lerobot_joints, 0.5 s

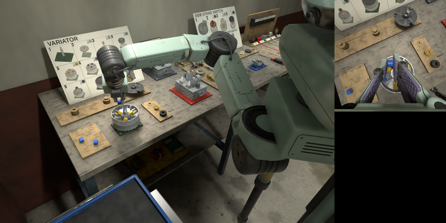R joints 74 114 -83 108 -95 96 103, 708 -238 969, 19 -47 -87, -93 -36 -1, 13. Torso joints 605. Base. Camera 405 413 1449, 13 -78 -62, -98 -18 2
{"j1.pos": 74.1, "j2.pos": 113.8, "j3.pos": -82.9, "j4.pos": 108.1, "j5.pos": -94.6, "j6.pos": 95.8, "j7.pos": 102.7, "grip.pos": 11, "t1.pos": 605.1, "forward.pos": 0.0, "left.pos": 0.0, "turn_left.pos": 0.0}

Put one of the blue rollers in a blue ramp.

{"j1.pos": 76.6, "j2.pos": 113.8, "j3.pos": -82.6, "j4.pos": 109.2, "j5.pos": -94.2, "j6.pos": 96.1, "j7.pos": 103.5, "grip.pos": 7, "t1.pos": 605.1, "forward.pos": -0.1, "left.pos": -0.1, "turn_left.pos": 0.0}
